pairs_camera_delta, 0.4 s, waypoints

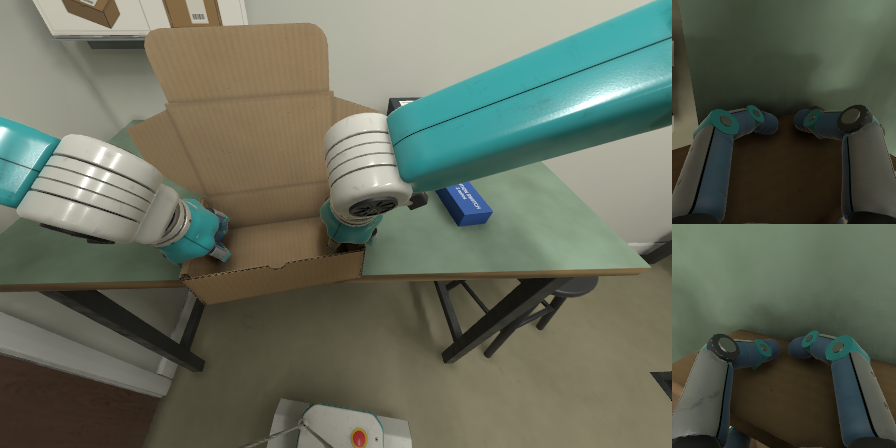R 18 9 419, -4 26 96, -57 78 -24, 12, tips 0 -14 120, 14 0 120, 0 11 119, -11 0 119. L -203 31 406, -5 26 96, -79 -60 12, 18, tips 0 20 120, 16 0 119, 0 -11 118, -9 0 120. Base. Head 8 48. Camera 1143, 0 -67 -74

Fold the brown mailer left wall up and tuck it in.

R: position x=+5 y=+12 z=+12 rotation rx=+2.2 ry=+0.4 rz=+0.4 grip=-12 thumb thumb_x=+0 thumb_y=+13 thumb_z=-8 index index_x=-23 index_y=+0 index_z=-15 middle middle_x=+0 middle_y=-19 middle_z=-13 ring ring_x=+19 ring_y=+0 ring_z=-13 | L: position x=-3 y=-1 z=+3 rotation rx=+2.1 ry=-4.0 rz=-0.5 grip=-1 thumb thumb_x=+0 thumb_y=+0 thumb_z=+0 index index_x=-4 index_y=+0 index_z=-1 middle middle_x=+0 middle_y=+1 middle_z=+0 ring ring_x=+6 ring_y=+0 ring_z=-3 | base forward=+0 left=+0 turn_left=+0.0 | head pan=+0.1 tilt=+0.0
